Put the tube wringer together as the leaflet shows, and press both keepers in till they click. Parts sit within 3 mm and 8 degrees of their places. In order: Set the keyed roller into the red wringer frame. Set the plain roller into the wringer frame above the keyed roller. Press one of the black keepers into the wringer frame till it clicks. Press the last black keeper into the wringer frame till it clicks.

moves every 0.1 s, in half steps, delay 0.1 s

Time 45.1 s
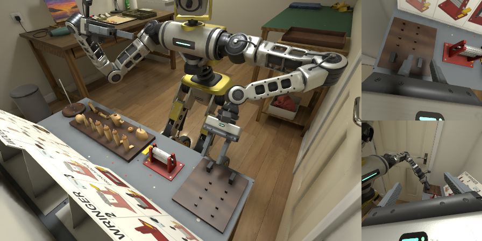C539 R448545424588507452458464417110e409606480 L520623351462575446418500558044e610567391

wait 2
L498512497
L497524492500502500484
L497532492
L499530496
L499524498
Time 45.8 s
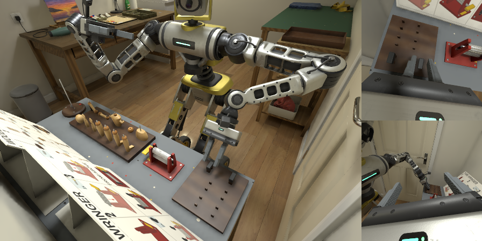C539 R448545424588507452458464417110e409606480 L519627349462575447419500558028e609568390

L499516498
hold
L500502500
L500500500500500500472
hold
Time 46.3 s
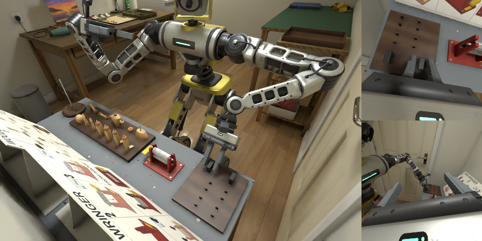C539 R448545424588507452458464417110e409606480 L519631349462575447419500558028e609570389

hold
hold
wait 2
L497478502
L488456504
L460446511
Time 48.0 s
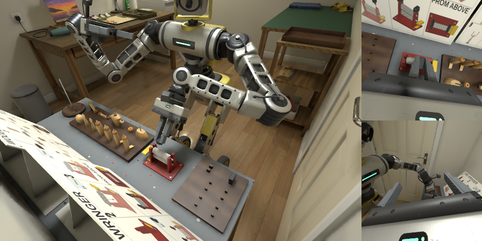C539 R448545424588507452458464417110e409606480 L477611361462576447419501558013e564588369

L475514507
hold
hold
L500500500
hold
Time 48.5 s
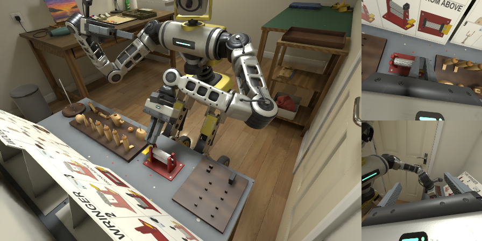C539 R448545424588507452458464417110e409606480 L470613363462575447419500558013e557590369

hold
L502506499
L502512499
L502516499
L502518499
L500520500
L500522500
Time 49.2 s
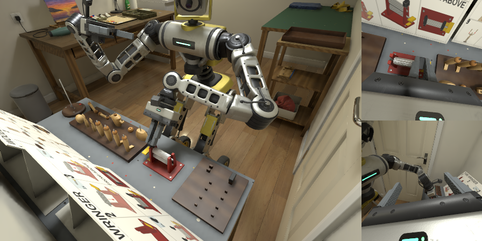C539 R448545424588507452458464417110e409606480 L471616363462575447419500558013e558591369

L500522500500498500500
L500528500
hold
hold
L502518499
L502508499
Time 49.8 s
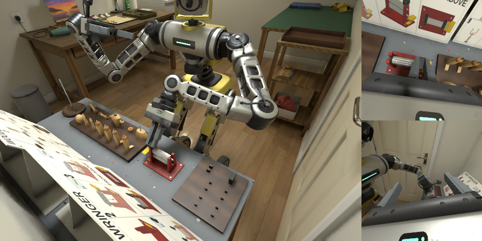C539 R448545424588507452458463417110e409606481 L470618363461574445418500558013e558592370

L500500500
L500494500
hold
hold
L500492500500500500513
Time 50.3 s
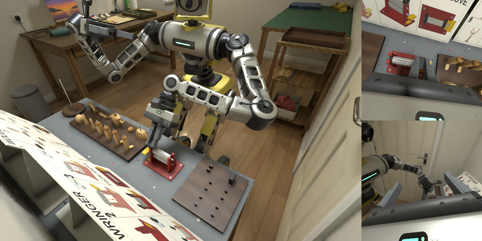C539 R448545424588507452458464417110e409606480 L470618363462575446418500558013e558592370

hold
L501500502
hold
L502498499
L508482497
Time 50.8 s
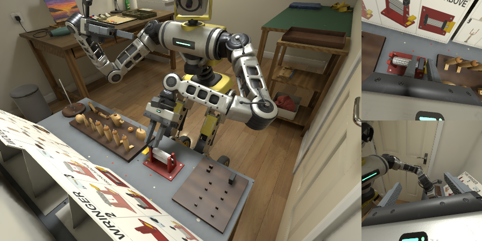C539 R448545424588507452458464417110e409606480 L470617363462575446418500558026e558592370

L519466492
L551472481
L584490468
L600504462e624468520
L603510463500500500507e627460533
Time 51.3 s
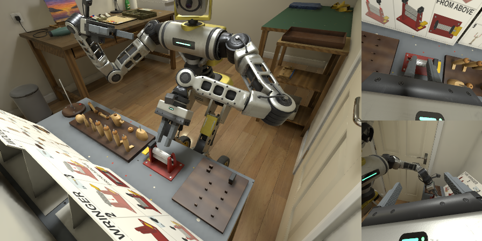C539 R448545424588507452458464417110e409606480 L484612358462575446418500558026e570588370

L603514463e624454545
L602516461500500500513
L600516462
L598518464
L598520464
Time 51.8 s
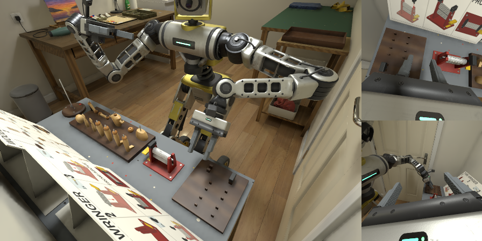C539 R448545424588507452458464417110e409606481 L511616348462575446419500558044e602574383

L596522463
L582520469
L566518474
L545518483
L530516489
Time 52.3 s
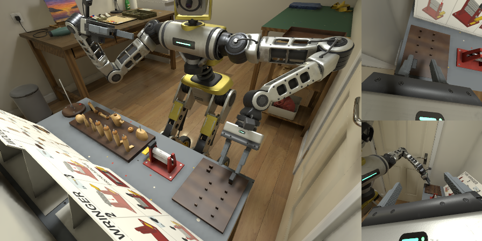C539 R448545424588507452458464417110e409606481 L533621340462575446418500558044e616558398

hold
L504504499
hold
hold
hold
L498512497500502500500
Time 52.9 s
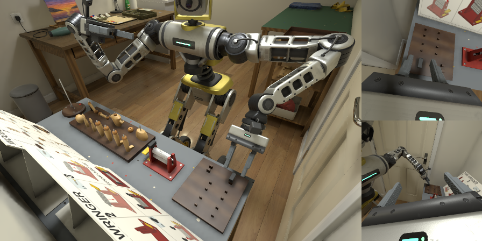C539 R448545424588507452458464417110e409606481 L536623339462575446418500558044e616556400

L496524495500502500484
L496532495
L496530495
L499524498
L500514500
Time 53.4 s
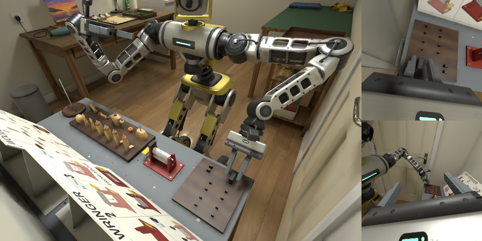C539 R448545424588507452458464417110e409606481 L535629338461575447419500559028e615559397

L500508500
hold
hold
L500500500500500500472
hold
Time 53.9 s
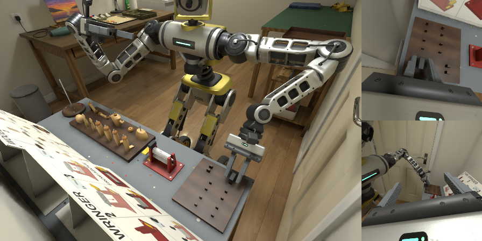C539 R448545424588507452458464417110e409606481 L535631338461575447419500559028e615560397

hold
hold
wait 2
L492482503
L482464506
L454460513
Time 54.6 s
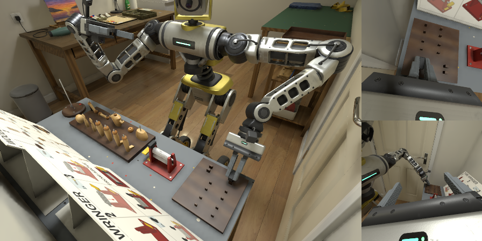C539 R448545424588507452458464417110e409606481 L534628338461575447419500559013e615559397

L428464521
L413466525
L411468526
L410470527
L409472526e424558442
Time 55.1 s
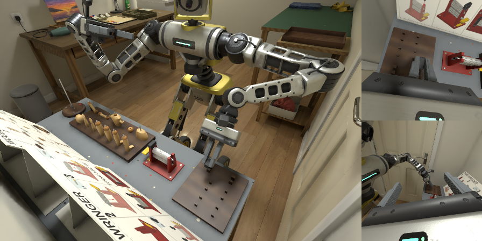C539 R448545424588507452458464417110e409606481 L514619344462575447419500559013e607570388

L411474526e414548445
L417478524e412538452
L429484520
L442490517
L459498512
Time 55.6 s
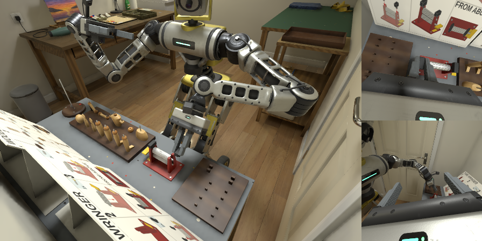C539 R448545424588507452458464417110e409606480 L492613350462575447419500558013e586582374

L473502508
L488502504
hold
hold
L500500500
L500500500500498500500
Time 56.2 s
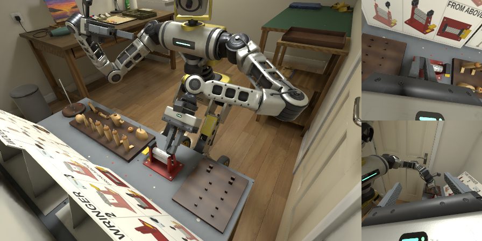C539 R448545424588507452458464417110e409606480 L487613352461575447419500559013e579585372

hold
hold
L499506498
L498512497500498500500
L499516498
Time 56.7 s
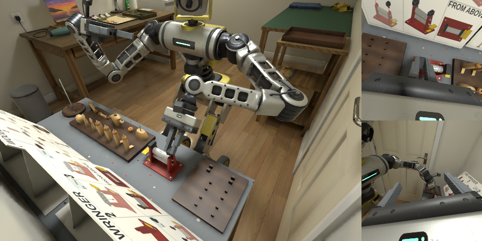C539 R448545424588507452458464417110e409606480 L487614351462575446418500558013e578585372

L500518500
L500520500
L502526499
L500522500
L500528500
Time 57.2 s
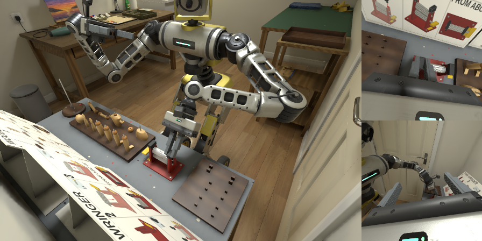C539 R448545424588507452458463417110e409606480 L487618351462574445418500557013e578587372

L499530498
L499526498
L499518498
L499508498
L499500498
L499494498
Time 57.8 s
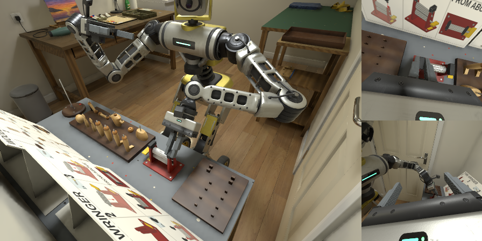C539 R448545424588507452458463417110e409606480 L487618351462575445418500557013e578587372

hold
hold
L499494498500500500513
hold
hold
hold
